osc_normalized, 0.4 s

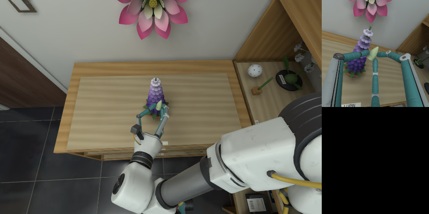R 525 35 1071, 88 -30 -37, -35 -94 -6, 18, tips 0 -25 202, 10 5 200, -9 5 200. Base. Camera 302 59 1587, 40 -4 -91, -5 -100 2

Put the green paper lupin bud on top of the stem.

[0.314, 0.028, 0.271, -0.287, -0.343, 0.014, 0.96, 0.000, 0.000, 0.000, 0.000, 0.000, 0.000, 0.000, 0.000, 0.000, 0.000, 0.000, 0.000]
